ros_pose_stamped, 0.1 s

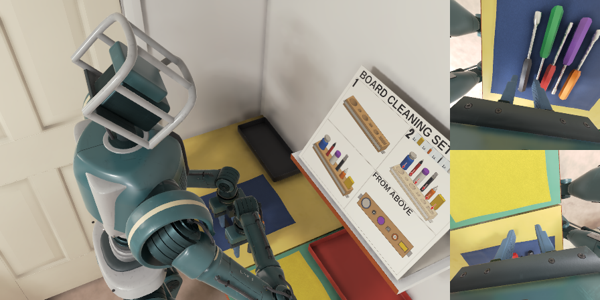R 295 -87 844, -1 -2 -100, -100 -1 1, 41. L 300 46 826, 0 -1 -100, 100 0 0, 31. Base. Camera -68 -767 2078, 28 64 -72, 91 -41 -1
right_pose: {position: {x: 0.2945, y: -0.0866, z: 0.8441}, orientation: {x: 0.709, y: -0.705, z: 0.004, w: 0.010}}
right_gripper: {position: 0.0409}
left_pose: {position: {x: 0.2996, y: 0.0462, z: 0.8263}, orientation: {x: 0.707, y: 0.707, z: -0.004, w: 0.001}}
left_gripper: {position: 0.0307}
base: {forward: 0.0000, left: 0.0000, turn_left: 0.000}

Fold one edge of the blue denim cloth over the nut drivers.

right_pose: {position: {x: 0.2945, y: -0.0865, z: 0.8441}, orientation: {x: 0.709, y: -0.705, z: 0.004, w: 0.010}}
left_pose: {position: {x: 0.2813, y: 0.0829, z: 0.8359}, orientation: {x: 0.707, y: 0.707, z: -0.005, w: 0.000}}
left_gripper: {position: 0.0366}
base: {forward: 0.0001, left: 0.0000, turn_left: 0.000}
